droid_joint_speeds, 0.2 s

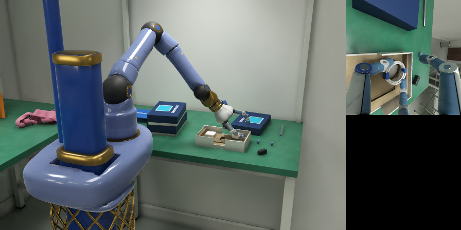R joints -1 54 -42 116 -6 -13 104, 462 -387 858, 26 -64 -73, -50 -73 47, 65, tips 0 -33 146, 41 23 146, -35 20 147. Torso joints 553. Base. Camera -1086 -645 1463, 89 33 -32, 35 -94 -1

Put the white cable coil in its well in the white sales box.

[0.01, 0.09, 0.03, 0.01, 0.02, -0.11, 0.00, 0.65, 0.000, 0.000, 0.000, 0.000, 0.000, 0.000, 0.000, 0.000, 0.000, 0.000, 0.000, 0.000, 0.00]
